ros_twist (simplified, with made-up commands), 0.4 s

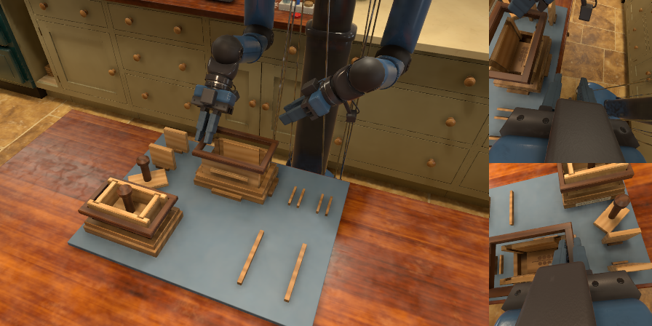R 544 -239 129, 70 -7 -71, -11 -99 0, 14. L 422 -53 150, -8 -74 -67, -99 10 0, 32. Base. Camera 1209 50 719, -70 -19 -69, -27 96 0

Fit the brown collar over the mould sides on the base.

right_twist: {linear: {x: -0.001, y: -0.001, z: -0.038}, angular: {x: 0.00, y: 0.00, z: 0.00}}
right_gripper: {position: 0.000}
left_twist: {linear: {x: 0.000, y: 0.000, z: 0.000}, angular: {x: 0.00, y: 0.00, z: 0.00}}
left_gripper: {position: 0.032}
cmd_vel: {linear: {x: 0.000, y: 0.000}, angular: {z: 0.000}}
